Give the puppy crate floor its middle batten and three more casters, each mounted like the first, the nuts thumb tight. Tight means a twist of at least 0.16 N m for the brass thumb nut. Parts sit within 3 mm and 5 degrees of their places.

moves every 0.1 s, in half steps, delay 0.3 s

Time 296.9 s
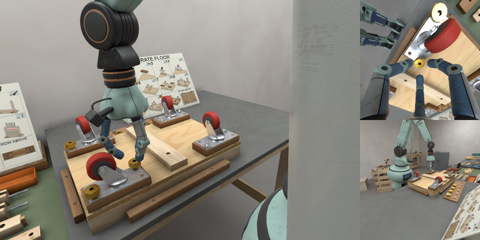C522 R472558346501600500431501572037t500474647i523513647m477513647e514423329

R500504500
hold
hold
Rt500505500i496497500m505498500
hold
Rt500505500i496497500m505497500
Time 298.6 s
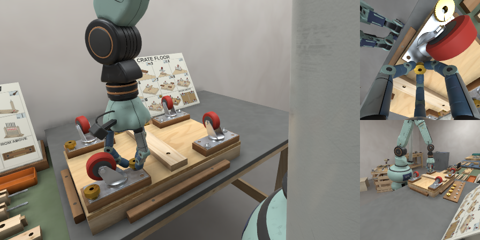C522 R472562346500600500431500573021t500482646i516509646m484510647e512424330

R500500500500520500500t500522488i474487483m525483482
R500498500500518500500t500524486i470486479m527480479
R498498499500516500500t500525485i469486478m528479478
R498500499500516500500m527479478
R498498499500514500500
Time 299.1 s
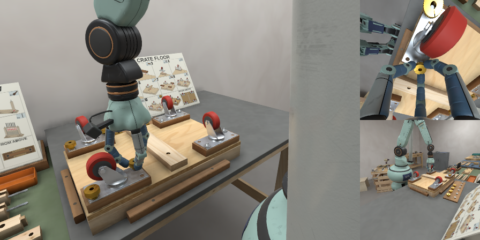C522 R472562346500600500446500584021t500482646i517507646m486511646e512424330

R498498499500514500500
R498498499500514500500t500524486i468487478m526478478
R498498499500514500500
R498498499500514500500
R498498499500512500500i467488478m526477478
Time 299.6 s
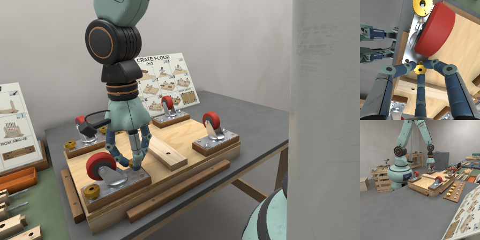C522 R472562346500600500458501591020t500482646i517507646m486512646e511424330

R498498499502512501500
R498498499502512501500
R497498501500512500500i467489478m525476478
R497498501500510500500
R498498499500510500500
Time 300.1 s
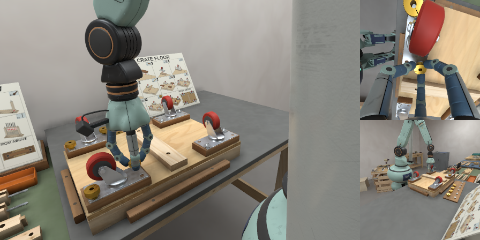C522 R472562346500600500467500595020t500482646i517507646m486512646e511424330

R498498499499510502500
R499498502499510502500i466490478m525475478
R499498502500510500500
R498498499500508500500
R498498499500506500500
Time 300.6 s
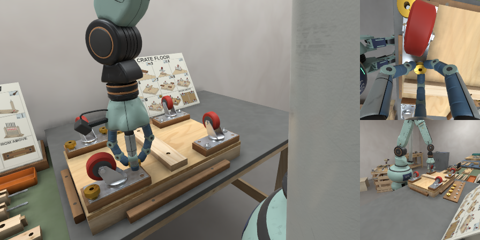C522 R472562346500600500475500597020t500482646i517507646m486511646e512424330

Rm525474478
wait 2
Rt500513494i482493491m515488491
Rt500501500i499500500m501500500
Rt500498500i502501500m498501500
Rt500496500i503502500m496501500
Rt500491499i507505499m491503499
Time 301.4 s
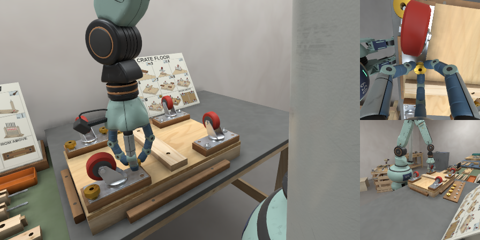C522 R472562346500600500478500598021t500482646i517508646m485511646e511424330

Rt500490500i507506500m490503500
Rt500494500i505505500m493502500
Rm497500500
R502492501i500501500
R499476502
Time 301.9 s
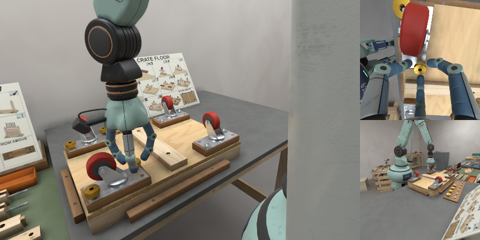C522 R471562346500600500479500598042t500471646i525514646m475515647e512424330

R493464517500492500500
R482464542500480500500
R469468570500468500500
R460474590500456500500
R454482602501452498500
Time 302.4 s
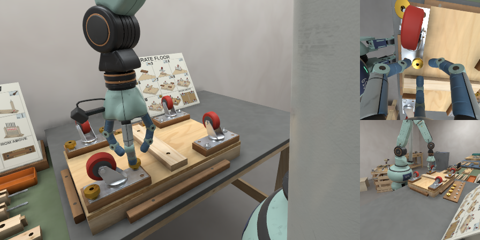C522 R470556349500600500475500597042t500471646i525515646m475515646e515422329

R451488608501450498500
R451494608502448501500
R453498608502448501500
R453506607502448501500
R452514606502448501500
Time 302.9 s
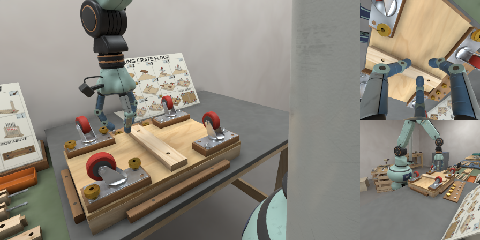C522 R457550378500600499433501574042t500471646i525515646m475515646e509430340

R452524606502450501500
R454534602502452501500
R460550590502456501500
R466566575502464501500
R477570551504476502500
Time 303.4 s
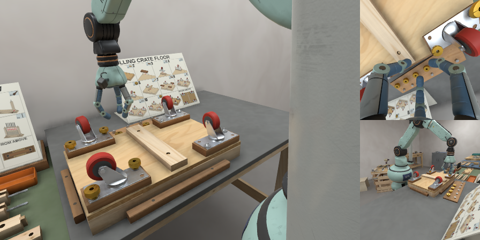C522 R444555407500600499406501535042t500471646i525515646m475515646e498448356

R488560526504488502500
R495538509
R498516499
hold
hold
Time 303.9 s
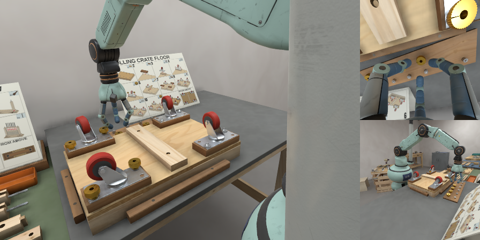C522 R439570419500600500401500516042t500471646i525515646m475515646e492466365

R500500500
R499510502500498500500
R497528501
R496540500500498500500
R498536499
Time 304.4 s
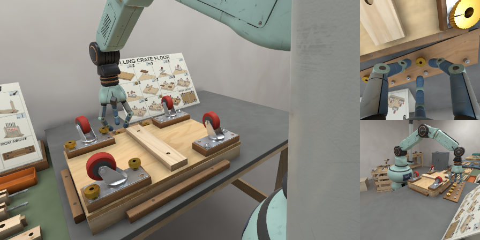C522 R439571419500600500401500515042t500471646i525515646m475515646e491466365

R500526500500500500500
R500512500
hold
hold
hold
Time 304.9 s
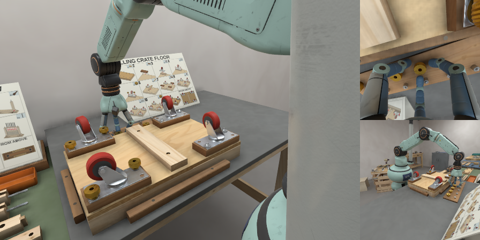C522 R438579419500600500401500514042t500471646i525515646m475515646e490471367

Rt500505500i496498500m504498500
hold
Ri496498500
Rt500505500i496498500m504498500
Ri496498500m504498500
Rt500505500i496498500m504498500
Rt500505500i496497500m504498500
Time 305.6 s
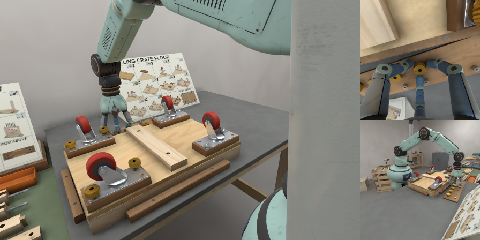C522 R438579419500600500401500514033t500476646i521513646m478513646e490471367

Rt500505500i496497500m504498500
Rt500499500i500499500m501499500
Rt500503498i496497498m504497498
Rt500507497i492495496m508495496
Rt500510496i488494494m511494495
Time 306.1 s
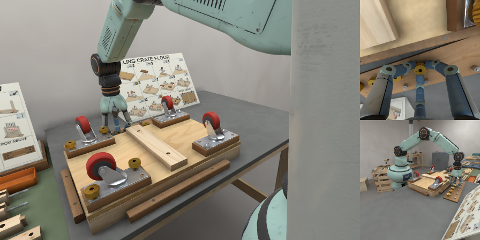C522 R438579419500600500401500514025t500480647i518511647m482511647e490471367

Rm510494495
hold
R500490500i490493495
R500472500
R509452496500498500500
R521432486500496500500
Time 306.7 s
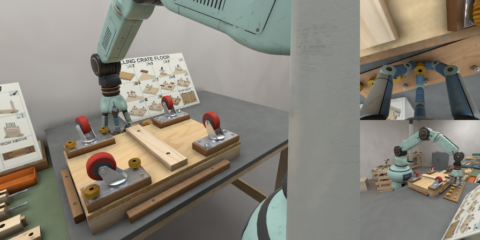C522 R438579419500600500401500514022t500482646i516510646m483510646e490470367

R542422473500492500500
R566424458498488499500
R583432447498486499500
R591442440498482499500
R598454437499482497500
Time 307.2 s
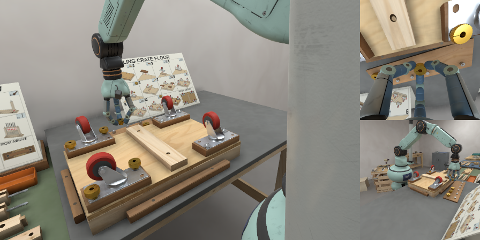C522 R447561414500600500400500509022t500482646i517510646m483510646e498452360

R601462436499482497500
R602468434498482499500
R602472433498482499500
R603478431499480497500
R604486434497480496500
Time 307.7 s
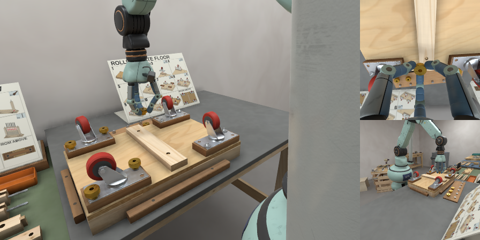C522 R474549396499600501400499492022t500482646i517510646m483510646e516429346

R605492432496480498500
R604498434498482499500
R599514435499482497500
R584536446499484497500
R559550462498488499500
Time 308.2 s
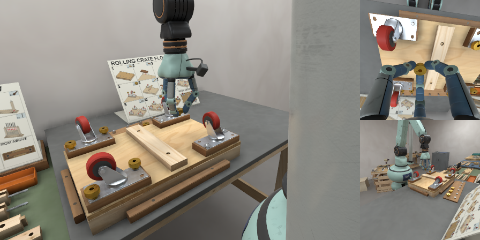C522 R500545379499600500403499476022t500482646i517510646m483510646e530419333

R525550484
R506538497499500497500
R501518498
hold
hold
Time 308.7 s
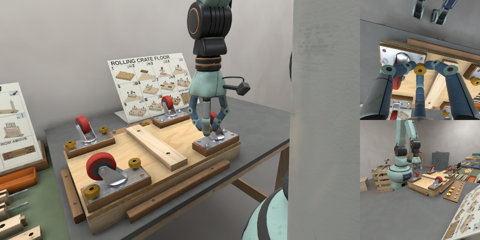C522 R516556369500600499406500466022t500482646i517510646m483510646e534418332

R499500502
R500504500i491493495m511495495
R500512496
R500516496502500501500
R499514497
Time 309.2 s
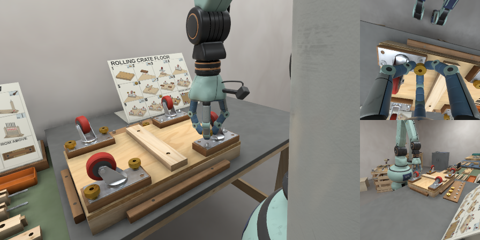C522 R516557369500600499406500466022t500482646i517510646m483510646e533418332

R500514500
R500514500
R500512500500508500500
R500506500500524500500
R500502500500542500500
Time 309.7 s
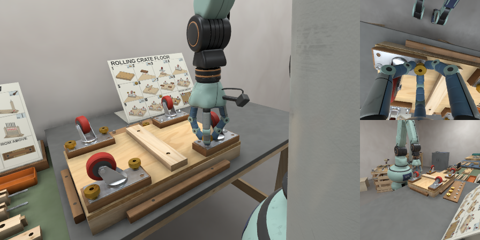C522 R516561368500600500406500466022t500482646i517510646m484510646e531419335

R500502500500558500500m508493495
R500502500500560500500
R500502500500554500500i489495495m508493496
R500500500500538500500
R500494500500518500500
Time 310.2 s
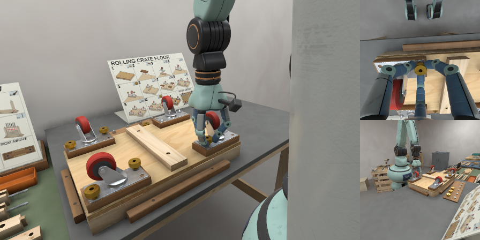C522 R516562368500600500400500506022t500482646i518509646m484511646e531420336

R500492500
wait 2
R500498500t500504498i494497498m504496498
Rt500501500i499500500m500501500
Rt500498500i502501500m498501500
Rt500496500i504502500m496502500
R500490500
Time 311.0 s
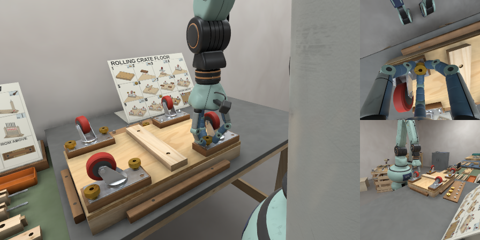C522 R516561368500600500403500523024t500481647i518510647m483511646e531420336

R500482500t500497500i502501500m498501500
R502478501t500498500i500501500m499500500
R502478501m499500500
R500488500
hold
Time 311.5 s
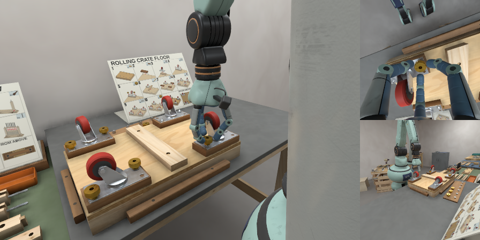C522 R516558368500600500403500523032t500477647i522512647m480513646e532419334

R500500500
hold
Rt500506500i495497500m505497500
R498496499t500504499i498499499m502499499
R498494499497500501500t500505498i494496497m506496497
R498496499t500505500i496497500m504497500
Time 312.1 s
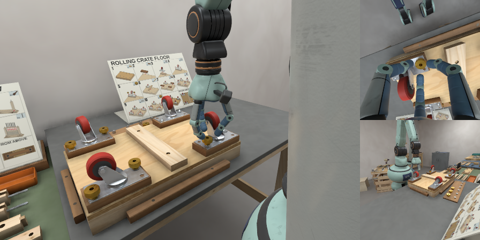C522 R516556368500600500403500523031t500477647i521512647m480512647e534417331

R499498502500492500500t500503501i497498501m506496501
R499500502500454500500t500502501m501499502
R500500500500416500500t500504500i496498500m503498500
R500500500500398500500t500502499i498499499
R500500500499394502500t500505498i494497497m506497497
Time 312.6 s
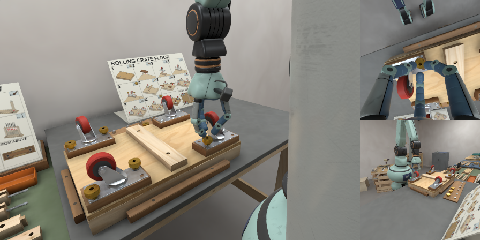C522 R516555368500600499400500508017t500483647i515509647m486508647e534417330

R500500500499394502500t500501499i498499499m502499499
R500500500502394501500t500504499i495497498m505497498
R500500500502394501500t500506498i493496497m507496497
R500500500500396500500i492495496m508495496
R500504500500394500500t500498501i502501501m498501501
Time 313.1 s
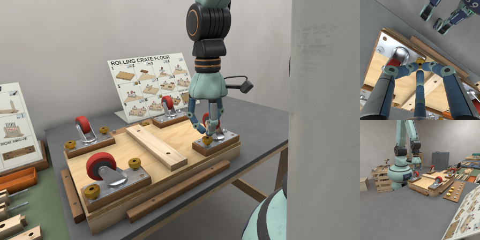C522 R516555368500600499440499420008t500488645i510506645m490506645e534417330

R500510500500400500500t500498501i501501501m499501501
R501516498500438500500t500496502i504503503m496503503
R501518498499486502500
R500512500500546500500
R500506500500594500500m498501501
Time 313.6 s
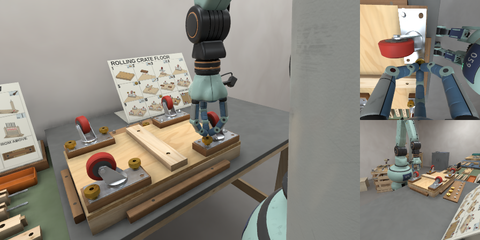C522 R516557368500600499521499402004t500489645i509505645m492505645e533418332

R500506500500614500500m497501501
R500506500498622499500t500498502i501501502
R500506500498620499500t500497502i502501502m496501502
R500506500499620497500i502502502
R500508500501618498500
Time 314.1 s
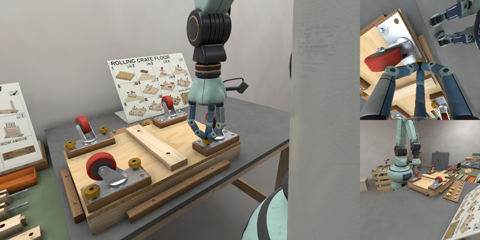C522 R516558368500600500455499411006t500489645i510505646m491506646e533418333

R500508500500620500500t500496502
R500508500500622500500m496501502
R500508500498620499500i503503502
R500508500498620499500t500495502
R500508500500620500500
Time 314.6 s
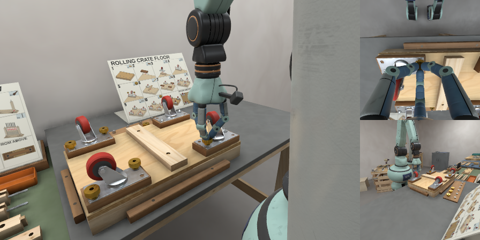C522 R516558368500600500401500513007t500489646i510505646m490506646e533418333

R501508498500620500500i503504502
R501508498500618500500t500495503m495502503
R500508500498620499500
R500508500498620499500i504505503
R500508500500620500500t500494503
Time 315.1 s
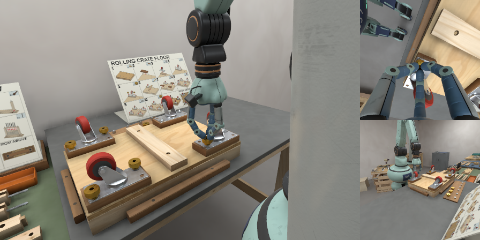C522 R516558368500600500468500595007t500488646i510505646m490506646e533418333

R500508500500620500500
R500508500500620500500m494502502
R498508499501622498500
R498508499499620497500t500493502i505505502
R500508500498620499500
